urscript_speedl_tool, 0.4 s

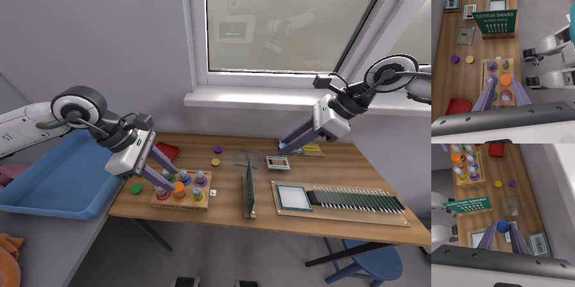R 226 329 326, -38 91 18, 41 0 91, 36. L -128 366 228, 40 91 2, 4 0 -100, 45. Base. Camera 489, 0 70 72, 100 0 0

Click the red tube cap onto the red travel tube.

speedl(in_tool([0.184, -0.125, 0.063, 0.00, 0.01, 0.00]), a=5) # right
rq_move(203) # right
speedl(in_tool([-0.140, -0.097, -0.057, 0.18, -0.29, -0.51]), a=5) # left
rq_move(159) # left
set_base([0.000, 0.000, 0.000])
